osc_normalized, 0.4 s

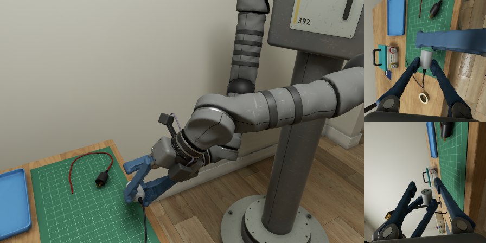R 699 -217 101, 87 -49 -5, -3 6 -100, 54. L 736 -169 103, 39 -49 -78, -68 41 -60, 29. Camera 1053 177 596, -68 -49 -54, -58 82 0

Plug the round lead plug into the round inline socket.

[-0.082, -0.256, -0.044, 0.336, 0.243, -0.086, 0.13, 0.000, 0.000, 0.000, 0.000, 0.000, 0.000, 0.69]
